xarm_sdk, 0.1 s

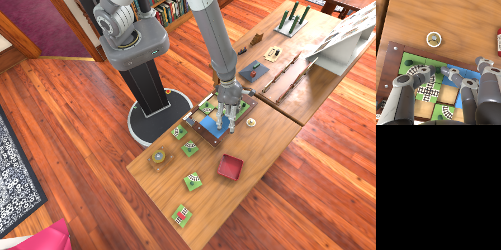R 546 289 43, 32 10 -94, 49 -87 7, 11, tips 0 -19 176, 30 95 177, 0 15 178, -30 98 175. Base. Camera 835 -41 753, -43 14 -89, 47 88 -9
arm.set_servo_cartesian([545.5, 289.0, 43.4, 175.5, -19.3, 30.6])
arm.set_gripper_position(60)
arm.move_thumb(0.0, -19.1, 176.0)
arm.move_index(30.3, 94.7, 176.6)
arm.move_middle(0.0, 15.0, 178.4)
arm.move_ring(-30.3, 98.0, 175.5)
base.move(0.0, 0.0, 0.0)

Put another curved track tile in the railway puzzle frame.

arm.set_servo_cartesian([545.6, 289.1, 45.3, 175.5, -19.3, 30.6])
arm.set_gripper_position(85)
arm.move_thumb(0.0, -22.1, 176.0)
arm.move_middle(0.0, 18.0, 178.4)
arm.move_ring(-30.3, 97.9, 175.5)
base.move(-0.2, 0.0, 0.0)
